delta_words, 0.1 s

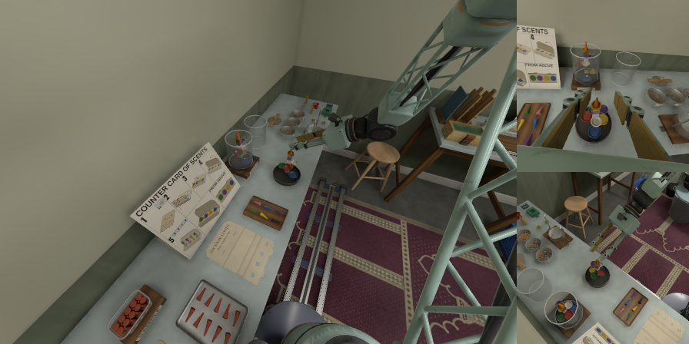R 189 529 649, -64 61 47, 58 -1 81, 59. Base. Camera 781, 0 76 66, 100 0 0

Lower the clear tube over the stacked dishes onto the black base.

R left 25 up 2 away 48 cw 3 open 33 B500500500
